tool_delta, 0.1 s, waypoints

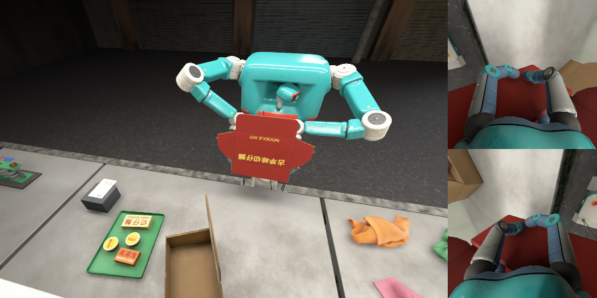R 37 671 740, -11 85 -52, 83 37 42, 13, tips 0 -3 121, 16 0 118, 0 24 120, -21 0 121. L 297 672 667, -16 84 -53, 53 -38 -76, 12, tips 0 9 118, 15 0 117, 0 -16 119, -15 0 123. Base. Camera 1619, -1 62 78, 100 1 0

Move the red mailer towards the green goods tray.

R503499497501500501487t500513491i500500500m499498499r520489488 L502500499498503498488t500495497i500500500m500509495r525501485 B501506429
